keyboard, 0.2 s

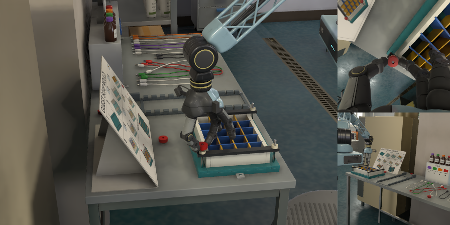R 87 746 1309, 4 100 3, 75 -5 66, 25, tips 0 -27 175, 30 99 175, 0 21 178, -30 95 176. Base. Camera 1736, -1 44 90, 100 2 0

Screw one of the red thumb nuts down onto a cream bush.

> s1 q1 thumb 0 -9 2 middle 0 11 3
